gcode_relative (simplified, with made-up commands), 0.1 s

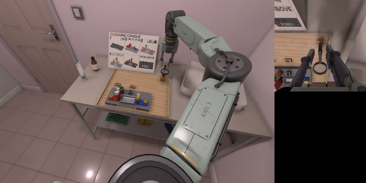R 874 17 140, 2 0 -100, 7 -100 0, 34. Camera 233 21 567, 65 18 -74, 26 -96 0

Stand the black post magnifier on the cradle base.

G91 G1 X0.0 Y0.2 Z-5.3
